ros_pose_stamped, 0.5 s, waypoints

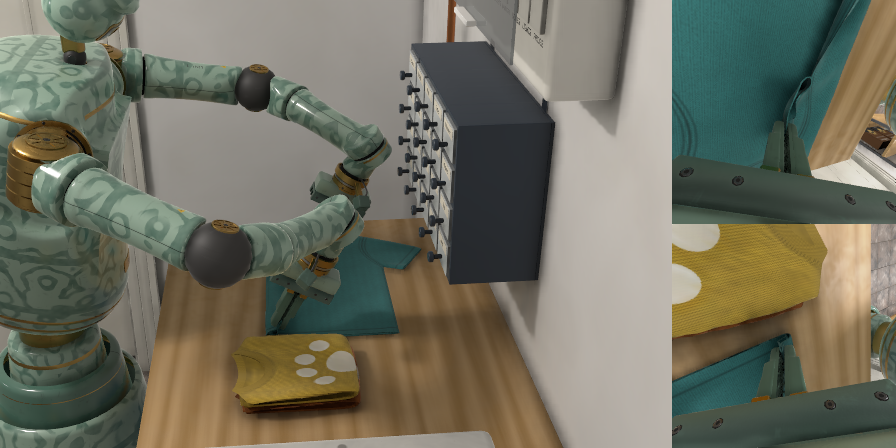R 443 -187 783, -47 0 -88, -88 1 47, 4. L 524 83 802, -46 1 -89, -89 0 46, 3. Base. Camera 456 -1480 1631, 6 89 -46, 100 -7 -1
right_pose: {position: {x: 0.4433, y: -0.1866, z: 0.7833}, orientation: {x: 0.684, y: -0.687, z: -0.171, w: 0.174}}
right_gripper: {position: 0.0042}
left_pose: {position: {x: 0.5242, y: 0.0828, z: 0.8021}, orientation: {x: 0.687, y: -0.686, z: -0.174, w: 0.165}}
left_gripper: {position: 0.0032}
base: {forward: 0.0000, left: 0.0000, turn_left: 0.000}

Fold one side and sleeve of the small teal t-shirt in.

right_pose: {position: {x: 0.4470, y: -0.1870, z: 0.7795}, orientation: {x: 0.681, y: -0.684, z: -0.184, w: 0.187}}
right_gripper: {position: 0.0065}
left_pose: {position: {x: 0.5329, y: 0.0829, z: 0.7812}, orientation: {x: 0.683, y: -0.683, z: -0.187, w: 0.178}}
left_gripper: {position: 0.0000}
